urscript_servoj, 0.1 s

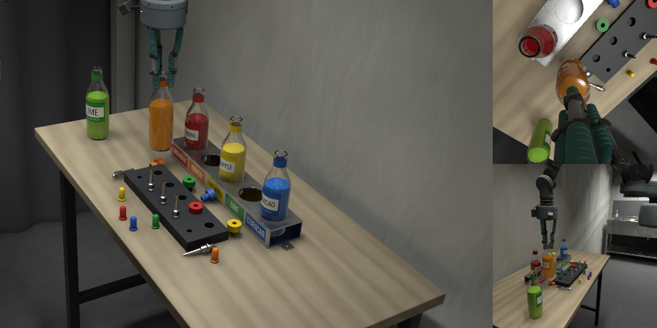R joints -35 28 48 104 -8 31 3, 566 135 230, 1 0 -100, -8 -100 0, 25. Torso joints 933. Camera -137 -1221 883, 51 71 -49, 84 -54 9
servoj([-0.6045, 0.4823, 0.8408, 1.8188, -0.1376, 0.5481, 0.0608])
rq_move(205)
set_torso([0.933])

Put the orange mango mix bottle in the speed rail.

servoj([-0.5691, 0.4790, 0.8357, 1.8160, -0.1478, 0.5606, -0.2563])
rq_move(225)
